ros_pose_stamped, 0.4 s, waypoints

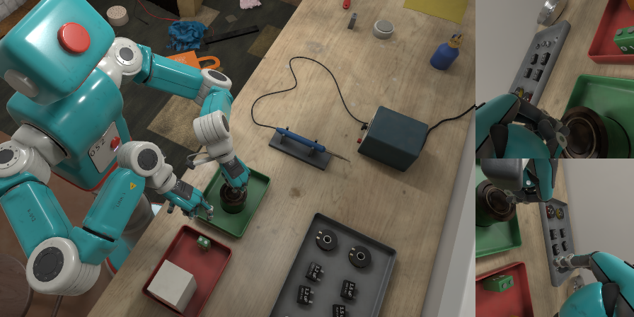R 337 -51 1028, 11 -28 -95, 93 36 0, 63, tips 10 -8 81, 16 69 82, 4 70 83, -6 26 43, -14 26 39. L 374 63 961, 0 0 -100, -93 36 0, 0, tips 15 -30 54, 11 -34 83, 4 -29 49, -7 -26 46, -15 -26 40. Camera 524 -242 1704, -21 44 -87, 88 47 3
right_pose: {position: {x: 0.3371, y: -0.0511, z: 1.0280}, orientation: {x: 0.559, y: 0.815, z: -0.087, w: 0.128}}
right_gripper: {position: 0.0634}
right_thumb: {thumb_x: 0.0098, thumb_y: -0.0075, thumb_z: 0.0813}
right_index: {index_x: 0.0159, index_y: 0.0693, index_z: 0.0822}
right_middle: {middle_x: 0.0040, middle_y: 0.0700, middle_z: 0.0827}
right_ring: {ring_x: -0.0061, ring_y: 0.0261, ring_z: 0.0434}
right_little: {little_x: -0.0142, little_y: 0.0257, little_z: 0.0392}
left_pose: {position: {x: 0.3744, y: 0.0626, z: 0.9613}, orientation: {x: -0.566, y: 0.824, z: 0.001, w: 0.002}}
left_gripper: {position: 0.0000}
left_thumb: {thumb_x: 0.0148, thumb_y: -0.0304, thumb_z: 0.0540}
left_index: {index_x: 0.0111, index_y: -0.0343, index_z: 0.0830}
left_middle: {middle_x: 0.0039, middle_y: -0.0289, middle_z: 0.0493}
left_ring: {ring_x: -0.0066, ring_y: -0.0262, ring_z: 0.0455}
left_little: {little_x: -0.0154, little_y: -0.0256, little_z: 0.0403}

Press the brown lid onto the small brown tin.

right_thumb: {thumb_x: 0.0099, thumb_y: -0.0069, thumb_z: 0.0812}
right_index: {index_x: 0.0160, index_y: 0.0694, index_z: 0.0824}
right_middle: {middle_x: 0.0040, middle_y: 0.0703, middle_z: 0.0826}
right_ring: {ring_x: -0.0061, ring_y: 0.0261, ring_z: 0.0435}
right_little: {little_x: -0.0139, little_y: 0.0257, little_z: 0.0384}
left_pose: {position: {x: 0.3760, y: 0.0651, z: 0.9485}, orientation: {x: -0.566, y: 0.824, z: -0.001, w: -0.002}}
left_thumb: {thumb_x: 0.0140, thumb_y: -0.0296, thumb_z: 0.0533}
left_index: {index_x: 0.0112, index_y: -0.0316, index_z: 0.0823}
left_middle: {middle_x: 0.0041, middle_y: -0.0285, middle_z: 0.0496}
left_ring: {ring_x: -0.0064, ring_y: -0.0266, ring_z: 0.0440}
left_little: {little_x: -0.0148, little_y: -0.0256, little_z: 0.0393}
